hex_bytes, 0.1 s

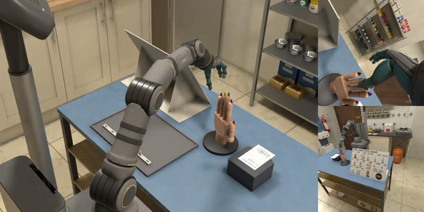R 205 838 1283, 24 97 -4, 62 -12 78, 68, tips 12 -1 104, 20 79 105, 5 79 106. Base. Camera 1111, 0 59 80, 100 0 0

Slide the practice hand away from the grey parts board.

8537D385177F79970426D800800800800800800800800800800800800
